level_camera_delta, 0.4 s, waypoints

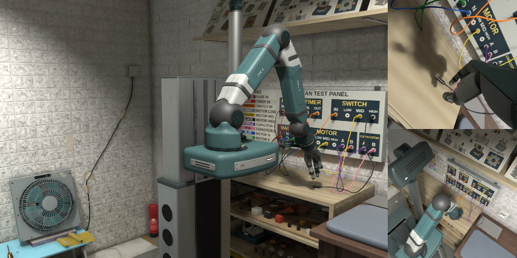R 497 389 1401, 13 98 -14, 67 2 74, 13, tips 15 27 124, 15 66 125, 7 44 75. Base. Camera 457, 0 14 99, 100 1 0

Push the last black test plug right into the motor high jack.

R527527515505509502499t500500500i500500500 B500500500
